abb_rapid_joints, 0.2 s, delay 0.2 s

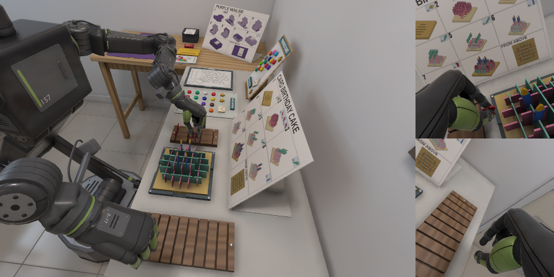R joints 121 66 -120 104 -99 53 -145, 527 -328 161, 0 0 -100, 99 11 0, 2, tips 15 34 125, 16 59 125, 6 44 74, -10 41 66, -21 39 59. L joints 78 36 -83 111 40 -77 97, 530 66 95, 12 -29 -95, -97 -23 -5, 0, tips 15 -39 125, 16 -53 126, 7 -44 68, -10 -41 61, -21 -41 55. Torso joints 353. Base. Camera 667 -439 591, -13 70 -70, 97 22 5
T_ROB_R: MoveAbsJ [121.0,66.0,-120.4,104.1,-99.2,53.4,-144.7], vmax, fine, tool0;
T_ROB_R: g_MoveTo 2.2;
T_ROB_R: Set_thumb [14.8,34.2,124.6];
T_ROB_R: Set_index [15.9,59.3,125.0];
T_ROB_R: Set_middle [6.4,43.7,74.3];
T_ROB_R: Set_ring [-9.7,40.6,66.0];
T_ROB_R: Set_little [-21.4,39.2,59.5];
T_ROB_L: MoveAbsJ [77.7,36.2,-82.7,111.5,40.4,-76.6,96.7], vmax, fine, tool0;
T_ROB_L: g_MoveTo 0.0;
T_ROB_L: Set_thumb [14.9,-39.0,124.6];
T_ROB_L: Set_index [16.4,-52.5,125.6];
T_ROB_L: Set_middle [6.6,-44.2,68.5];
T_ROB_L: Set_ring [-9.6,-40.9,60.9];
T_ROB_L: Set_little [-21.5,-40.5,55.2];
Set_torso [352.6];
Set_base [0.0,0.0,0.0];

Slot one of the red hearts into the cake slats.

T_ROB_R: MoveAbsJ [121.1,66.1,-120.4,104.2,-99.2,53.5,-144.6], vmax, fine, tool0;
T_ROB_R: g_MoveTo 2.7;
T_ROB_R: Set_thumb [14.7,34.3,124.6];
T_ROB_R: Set_index [15.6,59.8,125.4];
T_ROB_R: Set_middle [6.3,43.6,73.8];
T_ROB_R: Set_ring [-9.8,40.6,65.3];
T_ROB_R: Set_little [-21.1,39.3,58.9];
T_ROB_L: MoveAbsJ [78.2,28.3,-82.8,104.0,39.6,-76.9,97.0], vmax, fine, tool0;
T_ROB_L: g_MoveTo 0.3;
T_ROB_L: Set_thumb [15.6,-43.5,122.8];
T_ROB_L: Set_index [17.4,-46.9,123.8];
T_ROB_L: Set_middle [6.6,-43.7,68.8];
T_ROB_L: Set_ring [-9.7,-40.6,61.0];
T_ROB_L: Set_little [-21.2,-40.5,55.1];
Set_base [-0.2,-0.1,0.0];
